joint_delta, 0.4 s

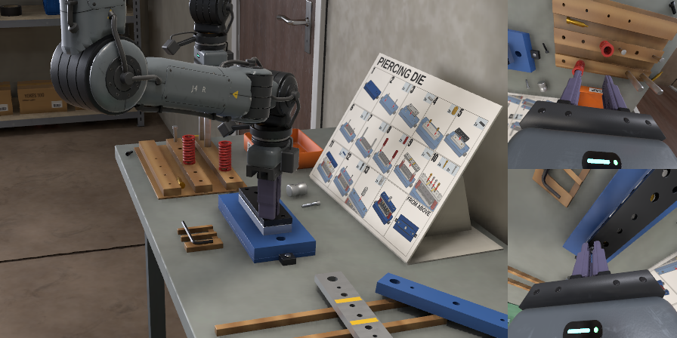R joints -5 5 -31 86 -11 -80 81, 331 -71 71, -1 0 -100, 63 77 -1, 9. L joints 51 58 -95 106 -56 -28 130, 322 301 154, 0 0 -100, 0 100 0, 40. Torso joints 672. Base. Camera -58 -1219 605, 28 89 -35, 96 -29 1

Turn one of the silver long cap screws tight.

R478454501494777506757492 L500500500500500501500500 B500500500
